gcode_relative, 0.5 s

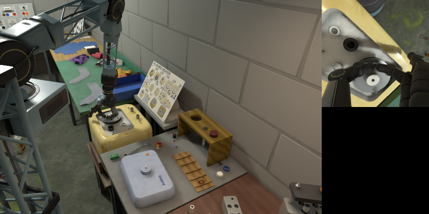R 680 -25 40, -7 15 -99, 15 98 14, 5, tips 0 -16 158, 30 96 176, 0 13 160, -30 103 173. Camera -456 -643 878, 83 19 -52, 23 -97 0

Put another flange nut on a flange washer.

G91 G1 X0.0 Y0.1 Z-6.3 A-0.1 B0.0 C0.0 S7.0
M100 (thumb) 0.0 -4.9 2.1
M100 (middle) 0.0 7.0 3.1
M100 (ring) 0.0 -4.7 2.8
